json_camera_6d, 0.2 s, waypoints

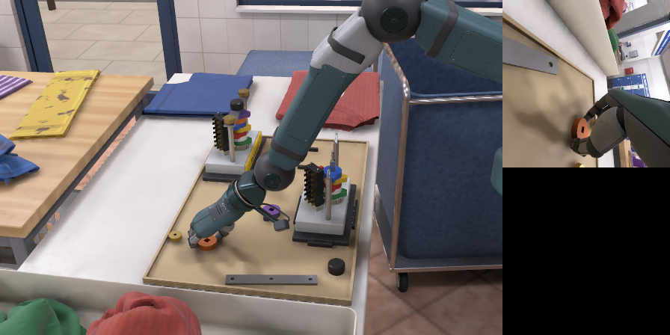R -90 149 1281, -18 49 85, -90 26 -34, 22, tips 15 20 124, 15 71 125, 7 44 72. Base. Camera 805, -5 -86 -52
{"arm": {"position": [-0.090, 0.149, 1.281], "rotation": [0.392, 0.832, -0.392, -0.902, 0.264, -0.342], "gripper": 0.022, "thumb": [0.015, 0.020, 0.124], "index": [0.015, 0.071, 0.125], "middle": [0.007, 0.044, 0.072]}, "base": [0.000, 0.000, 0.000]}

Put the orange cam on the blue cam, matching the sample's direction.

{"arm": {"position": [-0.090, 0.150, 1.281], "rotation": [0.378, 0.827, -0.417, -0.911, 0.251, -0.327], "gripper": 0.008, "thumb": [0.016, 0.025, 0.124], "index": [0.016, 0.065, 0.125], "middle": [0.007, 0.044, 0.070]}, "base": [0.000, 0.000, 0.000]}
